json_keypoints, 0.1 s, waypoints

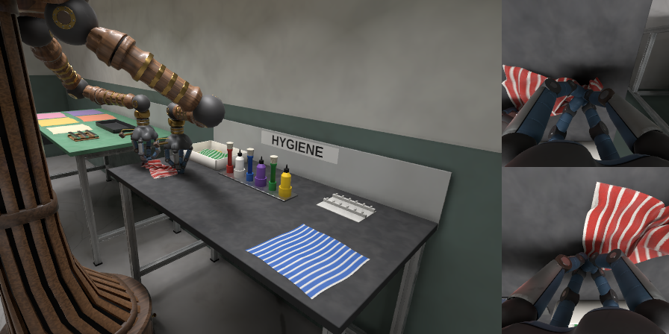R 524 -16 22, 1 0 -100, 71 70 0, 0, tips 0 -8 181, 2 1 162, 5 10 178, -7 2 183. L 448 170 40, 0 0 -100, -70 71 0, 0, tips 0 1 176, 15 -1 171, 5 -13 168, -6 -9 182. Base. Camera -205 -1243 529, 66 67 -33, 72 -70 2
{"right": {"points": [522.8, -15.9, 141.6, 516.7, -23.5, 21.6, 530.9, -9.4, 21.6], "thumb": [0.0, -8.0, 180.7], "index": [1.6, 1.3, 162.1], "middle": [5.4, 9.6, 177.6], "ring": [-7.4, 1.9, 182.7]}, "left": {"points": [448.1, 170.1, 160.4, 441.1, 176.8, 40.3, 455.2, 162.6, 40.4], "thumb": [0.0, 1.2, 176.4], "index": [14.7, -0.8, 171.3], "middle": [4.7, -13.2, 168.1], "ring": [-6.4, -9.0, 181.9]}, "base": [0.0, 0.0, 0.000]}

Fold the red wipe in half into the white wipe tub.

{"right": {"points": [523.5, -13.9, 135.6, 516.7, -20.7, 15.6, 530.9, -6.6, 15.6], "thumb": [0.0, 27.1, 154.1], "index": [-6.7, -0.3, 157.7], "middle": [-0.1, -28.9, 144.6], "ring": [44.0, 0.2, 141.7]}, "left": {"points": [448.9, 169.6, 159.9, 442.0, 176.2, 39.9, 456.0, 162.0, 40.0], "thumb": [0.0, -23.6, 156.8], "index": [-10.0, -0.2, 153.5], "middle": [0.3, 2.2, 157.8], "ring": [45.7, 0.3, 140.1]}, "base": [0.0, 0.1, 0.001]}
